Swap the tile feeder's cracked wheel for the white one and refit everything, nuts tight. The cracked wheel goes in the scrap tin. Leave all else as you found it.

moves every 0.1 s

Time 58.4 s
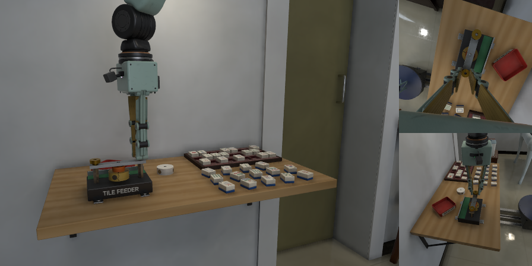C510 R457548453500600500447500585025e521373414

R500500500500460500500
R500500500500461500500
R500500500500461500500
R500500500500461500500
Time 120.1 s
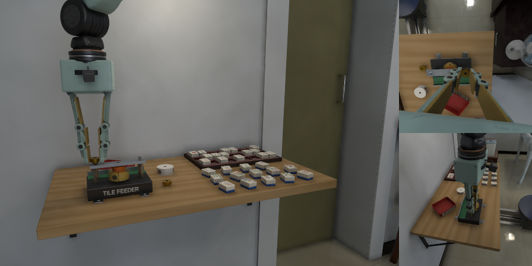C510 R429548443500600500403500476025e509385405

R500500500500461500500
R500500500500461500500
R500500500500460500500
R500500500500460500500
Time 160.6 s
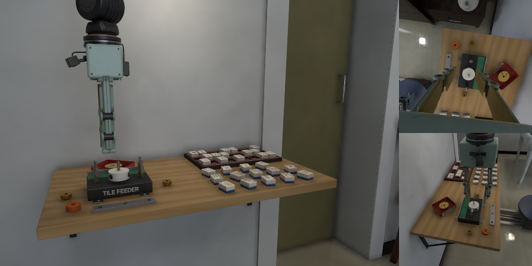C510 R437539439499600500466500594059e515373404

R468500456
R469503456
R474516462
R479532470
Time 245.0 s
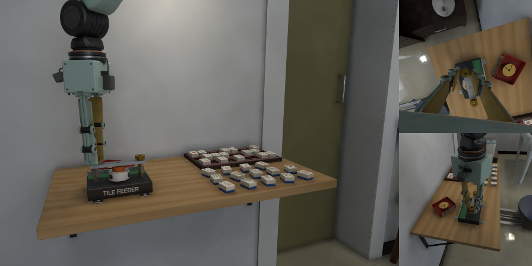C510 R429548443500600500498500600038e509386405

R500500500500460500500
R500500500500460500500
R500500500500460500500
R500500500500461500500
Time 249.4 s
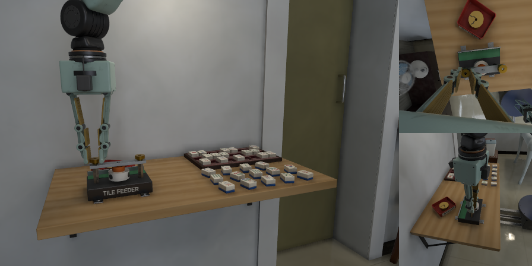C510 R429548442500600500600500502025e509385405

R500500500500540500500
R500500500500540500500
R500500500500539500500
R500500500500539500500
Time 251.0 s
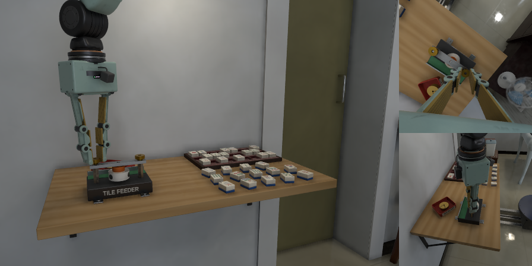C510 R429548442501600500427500432025e509386405

R500500500500540500500
R500500500500540500500
R500500500500539500500
R500500500500539500500
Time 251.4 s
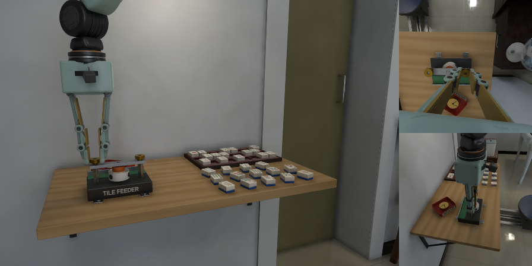C510 R429549442500600500401500486025e509386405

R500500500500540500500
R500500500500539500500
R500500500500539500500
R500500500500540500500
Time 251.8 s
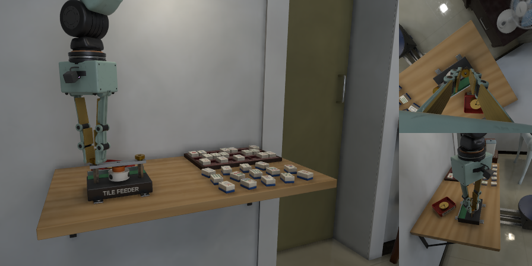C510 R429549442500600500410500544025e509386405

R500500500500540500500
R500500500500540500500
R500500500500539500500
R500500500500539500500
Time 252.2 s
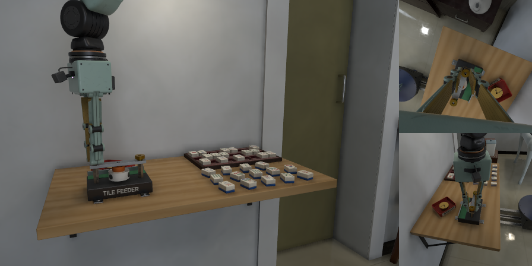C510 R429549442500600500452500587025e509386405

R500500500500539500500
R500500500500540500500
R500500500500540500500
R500500500500536500500
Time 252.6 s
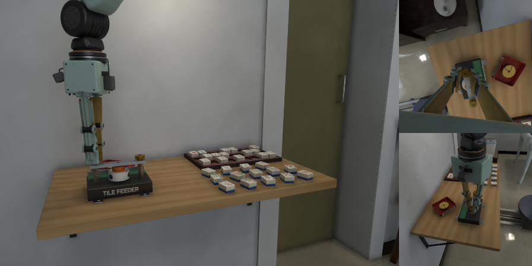C510 R429549442500600500510500600025e509386405

R500500500500521500500
hold
hold
R500500500500500500513
hold
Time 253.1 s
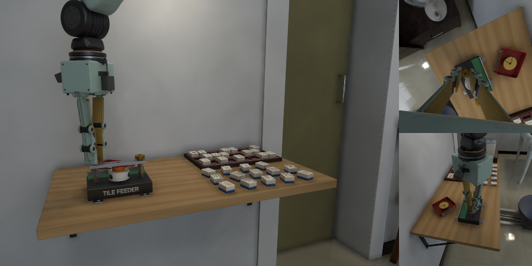C510 R429549442500600500521500598025e509386405

hold
hold
hold
R500500500500489500500
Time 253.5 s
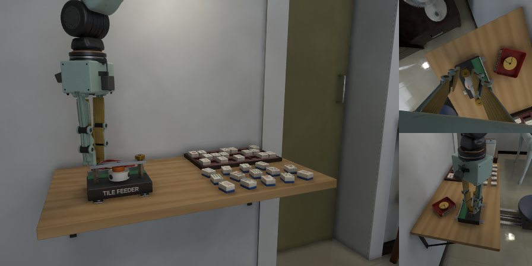C510 R429549443500600500521500598038e509386405

R500500500500473500500
R500500500500463500500
R500500500500461500500
R500500500500461500500
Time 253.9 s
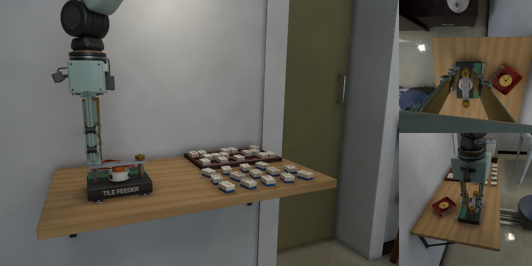C510 R429549443500600500473500596038e509386405

R500500500500460500500
R500500500500460500500
R500500500500460500500
R500500500500461500500
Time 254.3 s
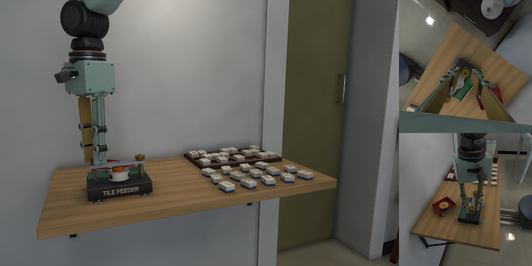C510 R429549443500600500423500563038e509386405

R500500500500461500500
R500500500500460500500
R500500500500460500500
R500500500500461500500
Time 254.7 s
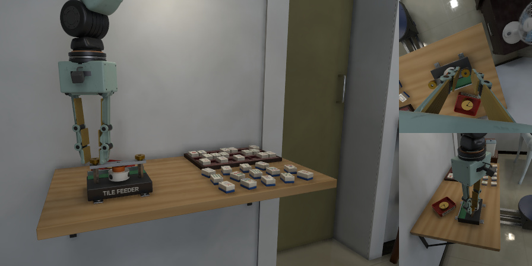C510 R429549443500600500400500508038e509386405

R500500500500461500500
R500500500500461500500
R500500500500461500500
R500500500500461500500
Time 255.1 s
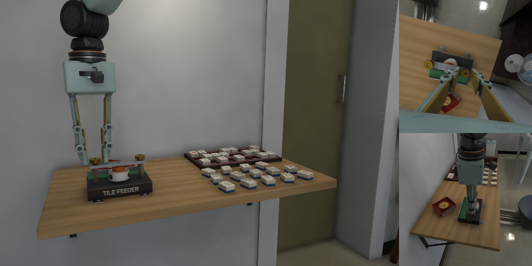C510 R429549443500600500413500451038e509386405

R500500500500460500500
R500500500500460500500
R500500500500460500500
R500500500500461500500
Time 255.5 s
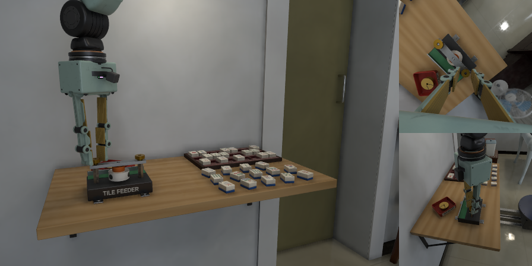C510 R429549443500600500457500410038e509386405

R500500500500461500500
R500500500500461500500
R500500500500460500500
R500500500500460500500
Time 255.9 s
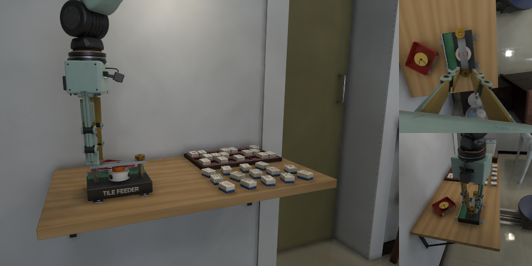C510 R429549443500600500516500401038e509386405

R500500500500461500500
R500500500500461500500
R500500500500460500500
R500500500500460500500
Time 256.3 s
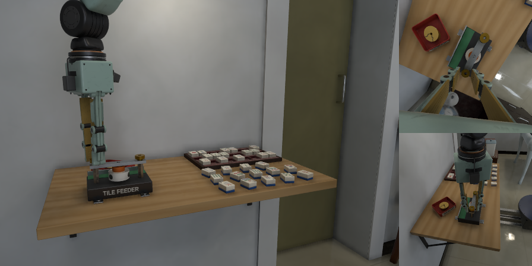C510 R429549443500600500569500428038e509386405

R500500500500461500500
R500500500500461500500
R500500500500468500481
R500500500500484500500
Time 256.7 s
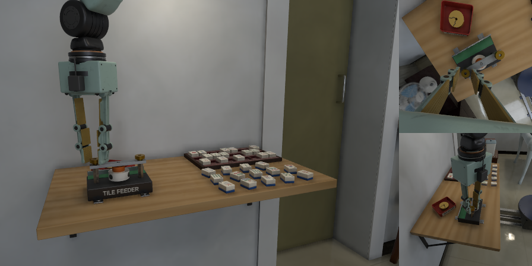C510 R429549443500600500597500475038e509386405

hold
hold
hold
hold
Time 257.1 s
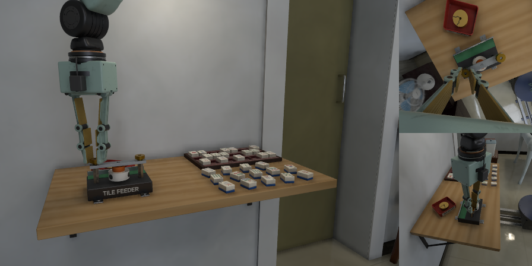C510 R429549443500600500598500479025e509386405

R500500500500508500493
R500500500500524500504
R500500500500535500500
R500500500500539500500
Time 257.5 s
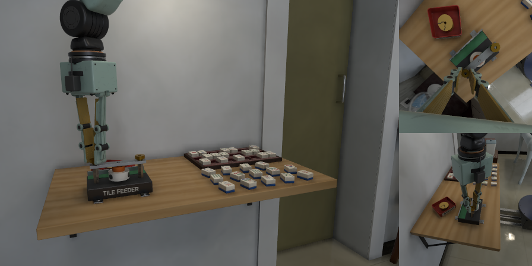C510 R429549443500600500583500444025e509386405

R500500500500540500500
R500500500500539500500
R500500500500539500500
R500500500500540500500
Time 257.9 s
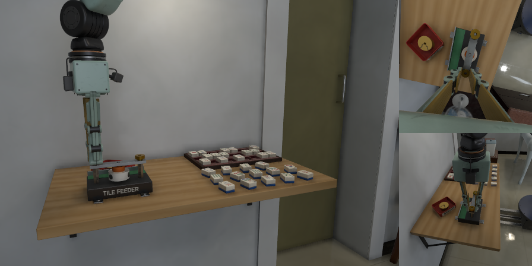C510 R429549443500600500536500407025e509386405

R500500500500540500500
R500500500500540500500
R500500500500539500500
R500500500500539500500
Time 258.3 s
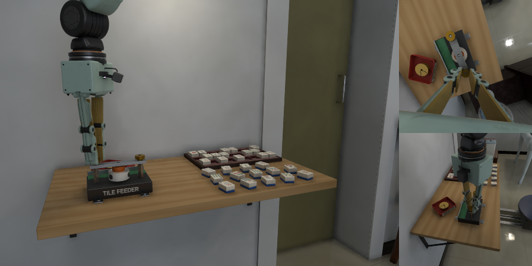C510 R429549442500600500477500403025e509386405

R500500500500540500500
R500500500500540500500
R500500500500539500500
R500500500500540500500
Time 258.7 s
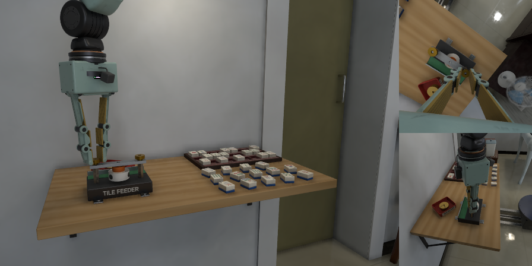C510 R429549442500600500426500433025e509386405

R500500500500540500500
R500500500500539500500
R500500500500539500500
R500500500500540500500
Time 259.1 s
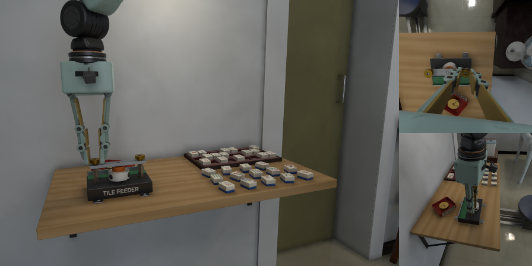C510 R429549442500600500401500488025e509386405

R500500500500539500500
R500500500500539500500
R500500500500540500500
R500500500500539500500
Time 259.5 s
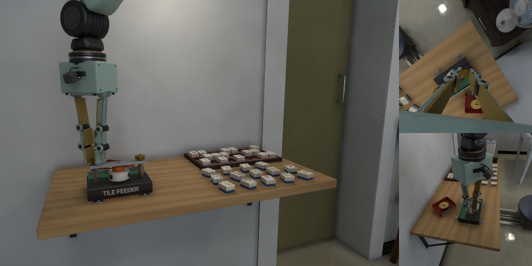C510 R429549442500600500411500546025e509386405

R500500500500540500500
R500500500500540500500
R500500500500540500500
R500500500500539500500
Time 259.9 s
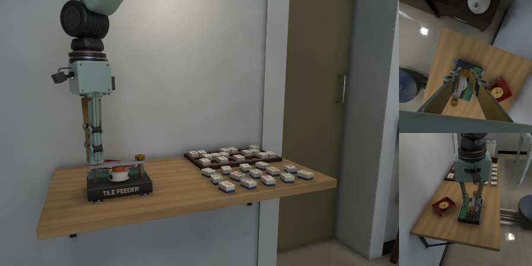C510 R429549442500600500453500588025e509386405

R500500500500539500500
R500500500500539500500
R500500500500540500500
R500500500500535500500
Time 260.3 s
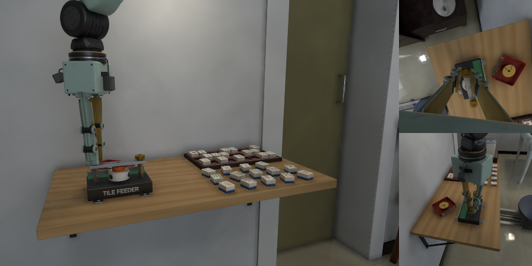C510 R429549442500600500511500599025e509386405

R500500500500520500500
hold
hold
R500500500500499500513
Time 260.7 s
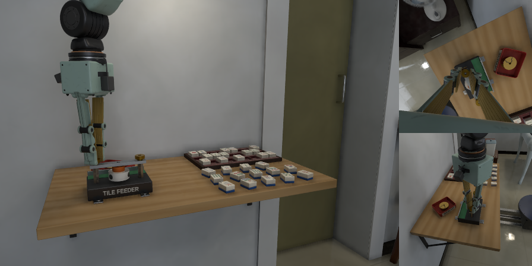C510 R429549442500600500522500598025e509386405

hold
hold
hold
hold
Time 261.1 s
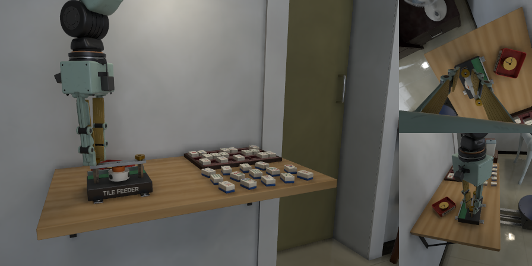C510 R429549442500600500521500598038e509386405

R500500500500488500500
R500500500500472500500
R500500500500463500500
R500500500500460500500
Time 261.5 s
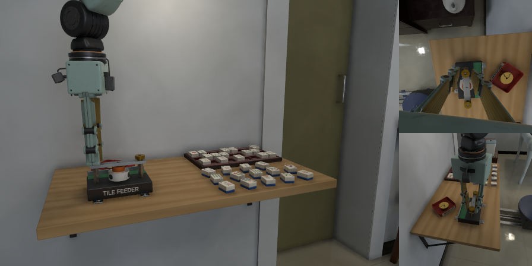C510 R429549442500600500479500598038e509386405

R500500500500460500500
R500500500500460500500
R500500500500460500500
R500500500500461500500
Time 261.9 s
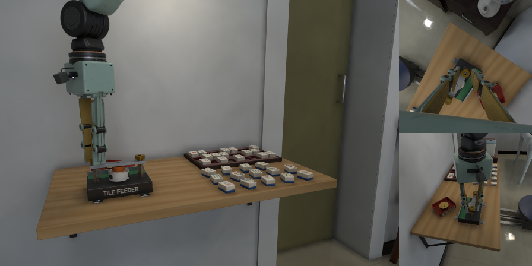C510 R429549442500600500427500568038e509386405

R500500500500461499500
R500500500500460499500
R500500500500460500500
R500500500500461500500
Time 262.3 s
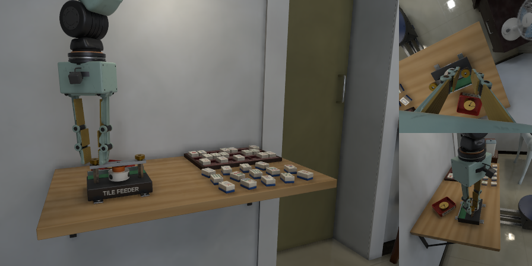C510 R429549443500600500401500514038e509386405

R500500500500461500500
R500500500500460500500
R501500500500460500500
R500500500500461500500
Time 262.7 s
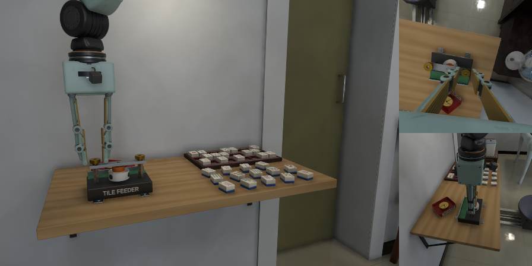C510 R429549442500600500410500456038e509386405

R500500500500461500500
R500500500500460500500
R500500500500461500500
R500500500500461500500
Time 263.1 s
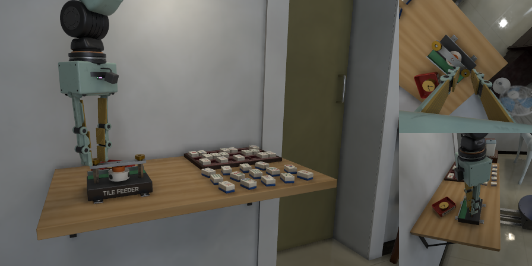C510 R429549442500600500451500413038e509386405

R500500500500461500500
R500500500500461500500
R500500500500460500500
R500500500500460500500
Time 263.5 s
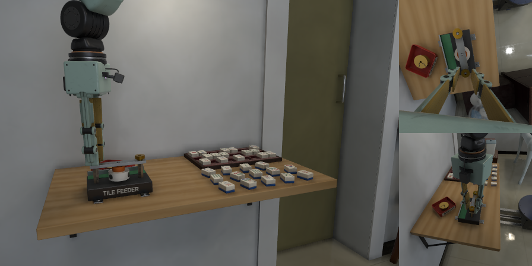C510 R429549442500600500510500401038e509386405

R500500500500461500500
R500500500500461500500
R500500500500461500500
R500500500500460500500
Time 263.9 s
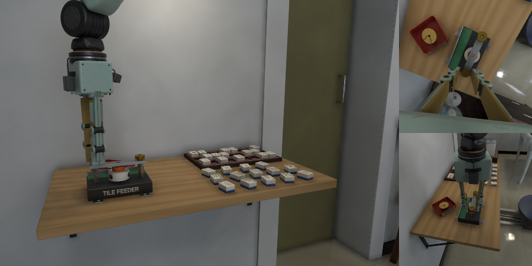C510 R429549443500600500564500423038e509386405

R500500500500460500500
R500500500500461500500
R500500500500461500500
R500500500500469500476
